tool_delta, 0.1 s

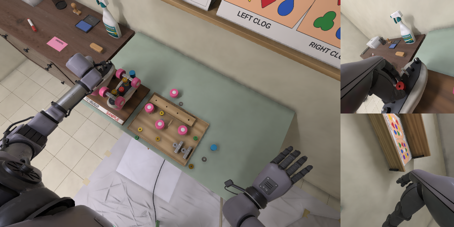R 368 570 44, 82 44 37, 18 -80 57, 96, tips 15 -12 123, 26 105 124, 5 106 125, -16 106 122, -40 102 103. L -379 724 504, 0 100 1, 45 0 -89, 23, tips 15 -25 125, 22 -63 125, 5 -63 126, -11 -40 59, -27 -38 55. Base. Head 33 69. Camera 869, 0 93 36, 100 0 0

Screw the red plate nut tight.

R499500501m500500500r500500500 L500500503500500446509t500505499i501493500m500492499r500500502l500500501 E499500
